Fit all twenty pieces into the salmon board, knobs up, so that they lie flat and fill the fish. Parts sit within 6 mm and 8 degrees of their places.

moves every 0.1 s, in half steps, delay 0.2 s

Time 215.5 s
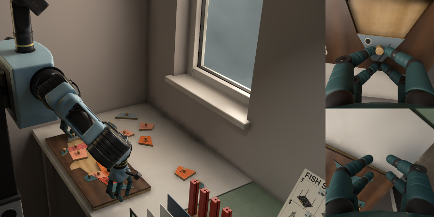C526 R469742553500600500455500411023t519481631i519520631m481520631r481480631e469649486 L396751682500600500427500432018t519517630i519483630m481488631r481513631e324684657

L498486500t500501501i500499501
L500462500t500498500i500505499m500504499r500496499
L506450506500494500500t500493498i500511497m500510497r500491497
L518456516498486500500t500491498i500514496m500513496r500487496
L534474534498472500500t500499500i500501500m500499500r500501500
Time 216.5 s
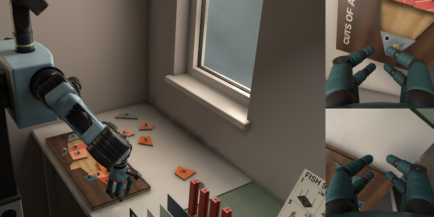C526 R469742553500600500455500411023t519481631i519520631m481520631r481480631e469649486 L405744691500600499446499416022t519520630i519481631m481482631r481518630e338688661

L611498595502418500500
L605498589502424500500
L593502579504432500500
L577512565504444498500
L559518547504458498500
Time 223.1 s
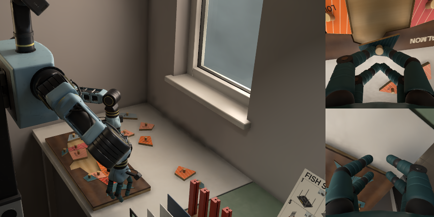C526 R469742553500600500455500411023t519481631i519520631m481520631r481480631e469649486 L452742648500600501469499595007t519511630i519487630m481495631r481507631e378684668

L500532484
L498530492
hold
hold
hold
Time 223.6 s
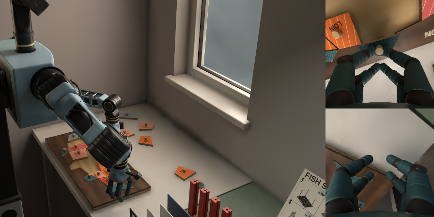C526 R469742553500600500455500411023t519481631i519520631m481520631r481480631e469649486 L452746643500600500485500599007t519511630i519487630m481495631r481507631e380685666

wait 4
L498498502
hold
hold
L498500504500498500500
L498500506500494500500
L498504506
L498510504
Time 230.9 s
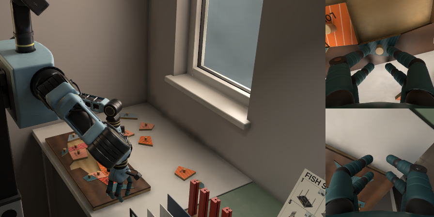C526 R469742553500600500455500411023t519481631i519520631m481520631r481480631e469649486 L454750644500600500475500597030t519520631i519474631m481481631r481519631e380686664

L492462474t500499500
L489480454i500505500
L485492438
L483498426
L481500422
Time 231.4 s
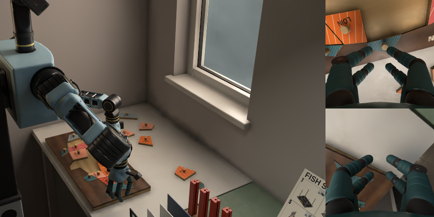C526 R469742553500600500455500411023t519481631i519520631m481520631r481480631e469649486 L453744638500600500475500597024t518520631i519480631m481481631r481519631e380686664

L483498428
L485498440
L487500456
L492500472
L494500484
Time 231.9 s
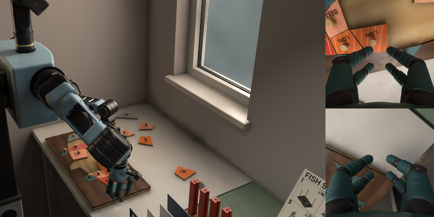C526 R469742553500600500455500411023t519481631i519520631m481520631r481480631e469649486 L450744625500600500475500597023t518520631i519480631m481481631r481519631e381688659

hold
hold
hold
hold
L498516500
L498532500
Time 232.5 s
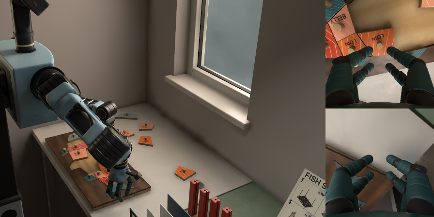C526 R469742553500600500455500411023t519481631i519520631m481520631r481480631e469649486 L450744623500600500475500597023t518520631i519480631m481481631r481519631e381689658

L498542500
L498538500
L496524502
L496512500
hold
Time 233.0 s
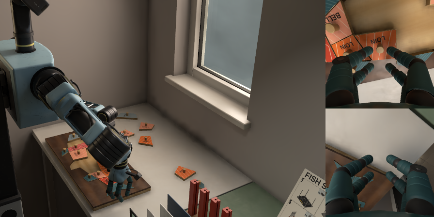C526 R469742553500600500455500411023t519481631i519520631m481520631r481480631e469649486 L450750623500600500475500597023t518520631i519480631m481481631r481519631e381689656

Lt500495500i500505500m500506500r500495500
hold
Lt500495500m500506500r500495500
Lt500495500i500505500m500506500r500495500
Lt500495500i500505500m500506500r500495500
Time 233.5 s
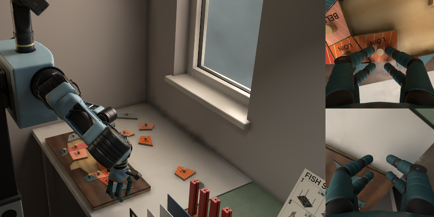C526 R469742553500600500455500411023t519481631i519520631m481520631r481480631e469649486 L450751623500600500475500597015t518515631i519484631m481486631r481515631e381689656

Lt500495500m500506500r500495500
Lt500501500i500499500m500506500r500495500
Lm500505500r500495500
Lr500495500
Lt500496499i500505499m500503499r500497499
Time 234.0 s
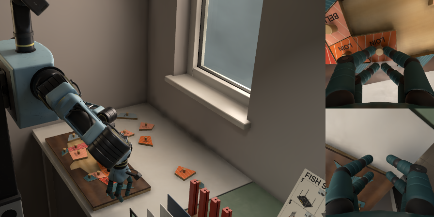C526 R469742553500600500455500411023t519481631i519520631m481520631r481480631e469649486 L450751623500600500475500597012t518513631i519485632m481494632r481509631e381689656

Lt500493498i500510497m500508496r500493497
Lt500490496i500514494m500513493r500489493
Lt500491496i500514494m500513493r500488493
L498500500500502500500i500514494
L500502498
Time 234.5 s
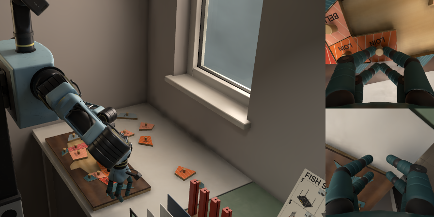C526 R469742553500600500455500411023t519481631i519520631m481520631r481480631e469649486 L450751623500600500475500597007t518511631i519487631m481495631r481507630e381689656

hold
L500502498500502500500
L500500498
L500500498500502500500
hold
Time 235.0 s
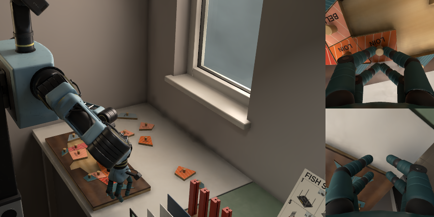C526 R469742553500600500455500411023t519481631i519520631m481520631r481480631e469649486 L450751622500600500476500597007t518511631i519488631m481496631r481507630e381689656

hold
hold
L500500500500504500500
L500500500500508500500
L500500500500510500500
hold
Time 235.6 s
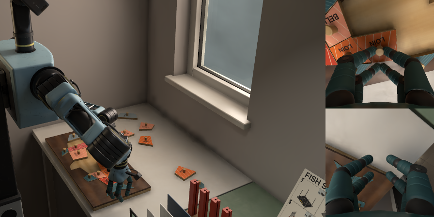C526 R469742553500600500455500411023t519481631i519520631m481520631r481480631e469649486 L450751622500600500479500598007t518511631i519488631m481496631r481507630e382689656

hold
hold
hold
Lt500496498i500507497m500506497r500494497
Lt500501500i500501500m500501500r500501500
Lt500502500i500498500m500498500r500502500
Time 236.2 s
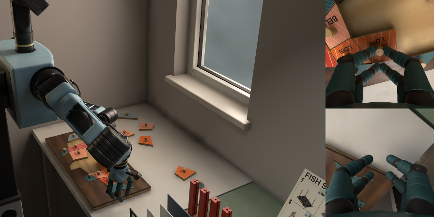C526 R469742553500600500455500411023t519481631i519520631m481520631r481480631e469649486 L450751622499600500482500598007t519511631i519488631m481495631r481507630e382689656

Lt500504500i500495500m500496500r500504500
Lt500508500i500491500m500486500r500509500
Lt500508500r500509500
Lt500503500i500497500m500488500r500508500
Lm500492500
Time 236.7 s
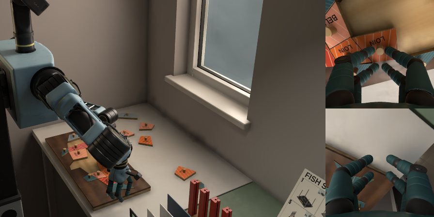C526 R469742553500600500455500411023t519481631i519520631m481520631r481480631e469649486 L450751622500600500482500598023t519519631i519481631m481486631r481515631e382689656

L498484502
L498460502500498498500m500499500
L498448510500492498500m500501500
L498458524500482500500
L497476546500468500500
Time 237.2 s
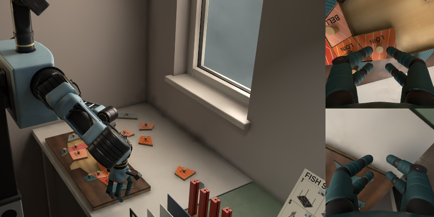C526 R469742553500600500455500411023t519481631i519520631m481520631r481480631e469649486 L450747622500600500481500598023t519519631i519480631m481479631r481519631e382689657

L497490570500454500500
L495498594500438500500
L495500614500424500500
L492500626500412500500
L492500630500408500500
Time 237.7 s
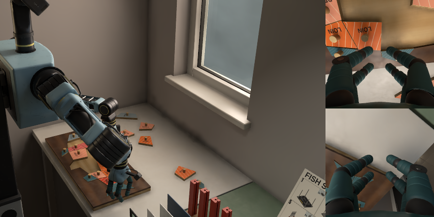C526 R469742553500600500455500411023t519481631i519520631m481520631r481480631e469649486 L450744636500600500451500587023t519519631i519480631m481480631r481519631e378688661

L490498632502406500500
L488500630502406500500
L488500630502406500500
L486500628502406500500
L486500626500406500500
